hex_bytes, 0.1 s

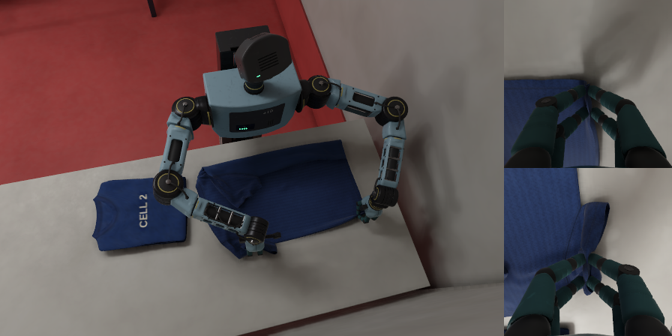R 68 1288 210, 0 100 -6, 14 -6 -99, 0, tips 19 -9 130, 19 7 130, -19 4 129, -19 -12 129. L 520 1330 352, 0 100 -2, 23 -2 -97, 0, tips 18 6 131, 19 -10 132, -19 -5 131, -19 11 131. Base. Camera 1362, 5 93 38, 100 -5 0

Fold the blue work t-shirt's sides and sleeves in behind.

7E979C7ED7EB7F689EFFF8008008008008008008008008008008008007FE7F87EE7E7819802FFF800800800800800800800800800800800800800800800
